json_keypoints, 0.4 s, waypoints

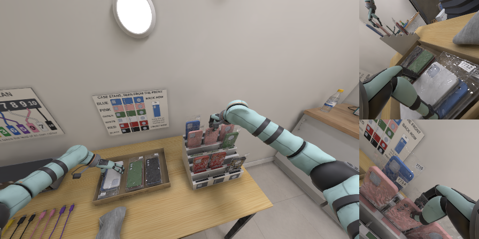R 609 -107 277, 10 4 -99, 93 34 11, 6, tips 13 28 104, 20 47 106, 5 47 105. L 438 416 52, 0 -2 -100, -32 95 -2, 81, tips 13 11 103, 18 -87 105, 3 -90 106. Base. Head 6 32. Camera 110 11 673, 82 9 -57, 11 -99 0
{"right": {"points": [597.1, -112.5, 396.3, 597.0, -111.7, 275.6, 621.8, -102.8, 278.6], "thumb": [12.9, 27.8, 104.0], "index": [19.6, 46.7, 105.6], "middle": [5.4, 47.0, 105.3]}, "left": {"points": [437.3, 418.9, 171.7, 421.6, 463.7, 50.6, 454.3, 368.5, 52.9], "thumb": [12.8, 11.2, 103.0], "index": [17.8, -87.3, 104.9], "middle": [3.3, -89.8, 105.5]}, "base": [0.0, 0.0, 0.000], "head": [0.106, 0.557]}

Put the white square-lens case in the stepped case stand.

{"right": {"points": [596.9, -112.9, 396.5, 594.6, -112.9, 275.5, 623.8, -102.4, 279.0], "thumb": [12.9, 26.0, 104.4], "index": [19.5, 49.7, 106.0], "middle": [5.6, 49.9, 105.7]}, "left": {"points": [437.1, 418.9, 171.9, 424.1, 456.1, 50.9, 451.5, 376.3, 52.9], "thumb": [12.7, 3.6, 105.3], "index": [17.8, -84.9, 105.4], "middle": [3.4, -86.6, 105.5]}, "base": [0.1, 0.1, 0.000], "head": [0.106, 0.559]}
